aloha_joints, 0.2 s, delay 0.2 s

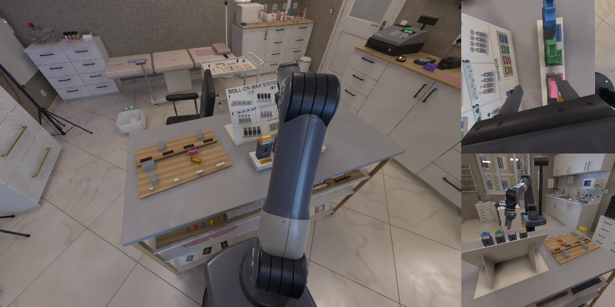R joints 29 42 57 -14 69 53, 558 -328 1099, 7 -30 -95, -98 -22 0, 68. Torso joints 551. Base. Head -18 48. Camera 16 127 1575, 64 -21 -74, -32 -95 0
[0.498, 0.736, 0.998, -0.246, 1.210, 0.920, 0.62, 0.551, 0.000, 0.000, 0.000, -0.322, 0.831]

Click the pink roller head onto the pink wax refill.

[0.327, 0.741, 1.078, -0.161, 1.149, 0.764, 0.62, 0.551, 0.000, 0.000, 0.000, -0.321, 0.832]
